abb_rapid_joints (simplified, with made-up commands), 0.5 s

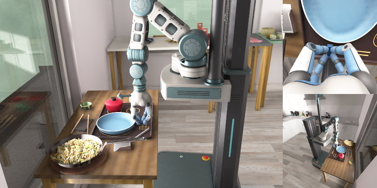R joints -101 109 44 136 0 0 114, 269 131 54, 0 0 -100, -53 -85 0, 14, tips 0 -18 155, 16 0 155, 0 14 155, -22 0 156. Torso joints 548. Base. Camera 50 1271 693, 17 -90 -40, -99 -17 -4
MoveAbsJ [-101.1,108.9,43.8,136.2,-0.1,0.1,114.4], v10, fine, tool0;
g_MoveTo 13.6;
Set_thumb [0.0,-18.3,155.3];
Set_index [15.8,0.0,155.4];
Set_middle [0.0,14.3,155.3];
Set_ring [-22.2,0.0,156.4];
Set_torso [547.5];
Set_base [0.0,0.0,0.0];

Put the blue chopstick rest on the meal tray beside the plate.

MoveAbsJ [-99.9,108.3,48.7,136.2,-0.1,-4.8,115.4], v60, fine, tool0;
g_MoveTo 0.0;
Set_thumb [0.0,-9.9,151.4];
Set_index [3.8,0.0,148.3];
Set_middle [0.0,1.3,148.2];
Set_ring [-6.5,0.0,148.8];
Set_torso [542.4];
Set_base [-0.1,0.0,0.0];
